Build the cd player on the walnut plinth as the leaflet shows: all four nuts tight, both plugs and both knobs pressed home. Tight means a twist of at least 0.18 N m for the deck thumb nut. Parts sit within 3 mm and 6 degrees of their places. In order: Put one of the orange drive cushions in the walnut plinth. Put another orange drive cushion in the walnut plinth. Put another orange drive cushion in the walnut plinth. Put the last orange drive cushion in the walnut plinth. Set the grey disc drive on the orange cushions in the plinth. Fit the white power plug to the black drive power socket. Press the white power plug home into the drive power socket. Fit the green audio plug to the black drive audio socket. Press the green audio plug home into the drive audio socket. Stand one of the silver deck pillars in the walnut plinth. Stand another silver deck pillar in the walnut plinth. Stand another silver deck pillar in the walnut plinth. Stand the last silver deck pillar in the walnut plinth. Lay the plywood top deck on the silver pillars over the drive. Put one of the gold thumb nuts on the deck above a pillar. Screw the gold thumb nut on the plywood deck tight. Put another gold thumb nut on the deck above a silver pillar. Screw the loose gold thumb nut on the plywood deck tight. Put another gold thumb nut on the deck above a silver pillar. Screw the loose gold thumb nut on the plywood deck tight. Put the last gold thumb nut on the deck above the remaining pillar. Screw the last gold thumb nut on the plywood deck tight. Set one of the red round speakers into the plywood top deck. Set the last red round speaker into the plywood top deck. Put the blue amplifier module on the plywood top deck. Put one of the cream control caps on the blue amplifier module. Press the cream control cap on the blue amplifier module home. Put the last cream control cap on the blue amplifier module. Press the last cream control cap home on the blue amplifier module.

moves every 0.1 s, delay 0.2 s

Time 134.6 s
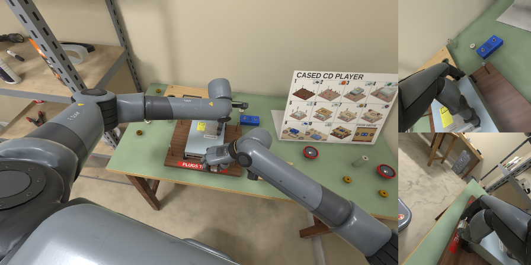C553 R512654325497599510401496509020t517529623i525566625m506565624r486543556e595603253 L521650374496596472486472405096t517513622i529396624m506393625r487460567e438579324

hold
L500501499
Lt501499500i500497499
hold
Li500497499
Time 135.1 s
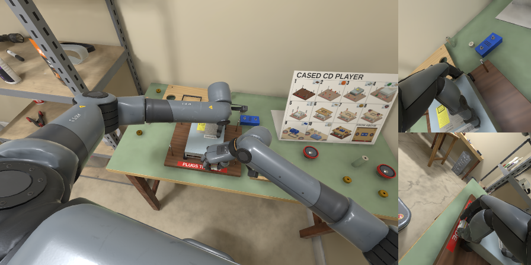C553 R512654327496599510400496509020t517529623i525566625m506565624r486543556e595603254 L521652373496596472486472405096t516514622i529396624m506393625r487460567e438580324

Lt501498501i500499500
hold
R501500502501499499500
R501500503
R500500503500500500500 L500501499
R500500504
